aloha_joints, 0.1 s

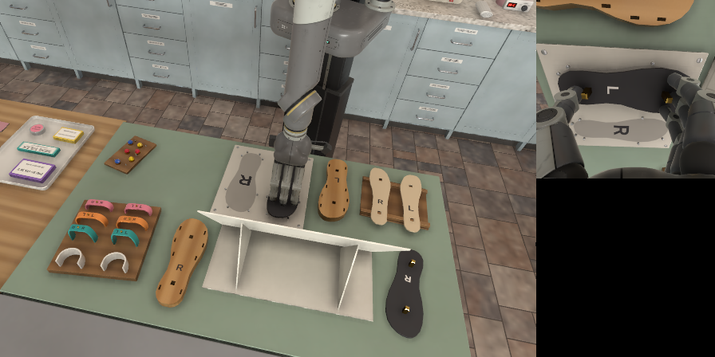R joints -25 52 0 128 31 1 -28, 397 153 62, 0 0 -100, 93 37 0, 139, tips 0 -80 176, 30 73 179, 0 83 177, -30 73 179. Torso joints 958. Base. Camera 1043 448 847, -58 -33 -75, -54 84 6
[-0.433, 0.905, -0.007, 2.231, 0.536, 0.009, -0.496, 0.91, 0.000, -0.080, 0.176, 0.030, 0.073, 0.179, 0.000, 0.083, 0.177, -0.030, 0.073, 0.179, 0.958, 0.000, 0.000, 0.000]

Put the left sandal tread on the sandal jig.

[-0.420, 0.910, 0.004, 2.238, 0.536, -0.008, -0.495, 0.81, 0.000, -0.074, 0.177, 0.030, 0.074, 0.179, 0.000, 0.071, 0.180, -0.030, 0.074, 0.179, 0.958, 0.000, 0.000, 0.001]
